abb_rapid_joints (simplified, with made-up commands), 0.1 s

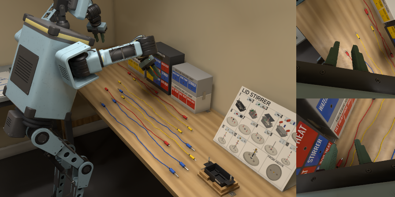R joints 127 24 -115 97 -110 100 -43, 562 -230 146, 28 -61 -74, -91 -41 0, 40. L joints 145 32 -93 123 -80 99 -56, 409 137 305, 30 20 -93, 57 -82 1, 28. Torso joints 421. Base. Camera -667 -1619 970, 57 68 -47, 77 -64 0
T_ROB_R: MoveAbsJ [126.9,23.7,-115.1,96.5,-110.3,99.8,-42.6], v10, fine, tool0;
T_ROB_R: g_MoveTo 40.4;
T_ROB_L: MoveAbsJ [145.0,31.8,-93.2,123.2,-79.6,98.7,-56.4], v10, fine, tool0;
T_ROB_L: g_MoveTo 28.3;
Set_torso [421.1];
Set_base [0.0,0.0,0.0];

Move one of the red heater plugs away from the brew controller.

T_ROB_R: MoveAbsJ [123.8,18.4,-115.3,89.0,-110.2,100.3,-41.1], v300, fine, tool0;
T_ROB_L: MoveAbsJ [143.2,33.3,-98.5,126.8,-86.1,99.6,-47.6], v300, fine, tool0;
